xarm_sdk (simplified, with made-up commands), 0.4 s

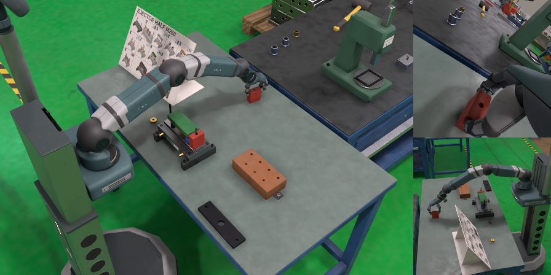R 834 49 56, 1 14 -99, 99 -14 -1, 50, tips 15 15 124, 24 80 125, 6 80 125. Base. Camera -290 -1076 1411, 42 55 -72, 79 -61 -1
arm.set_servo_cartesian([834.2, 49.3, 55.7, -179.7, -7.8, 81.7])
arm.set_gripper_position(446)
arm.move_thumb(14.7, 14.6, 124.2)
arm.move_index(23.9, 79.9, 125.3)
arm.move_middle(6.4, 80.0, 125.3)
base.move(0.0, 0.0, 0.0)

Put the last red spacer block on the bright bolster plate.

arm.set_servo_cartesian([834.3, 48.2, 91.7, -179.9, -7.8, 81.7])
arm.set_gripper_position(316)
arm.move_thumb(17.1, 41.1, 118.6)
arm.move_index(22.8, 67.1, 123.6)
arm.move_middle(6.2, 66.1, 121.8)
base.move(-0.1, 0.0, 0.0)
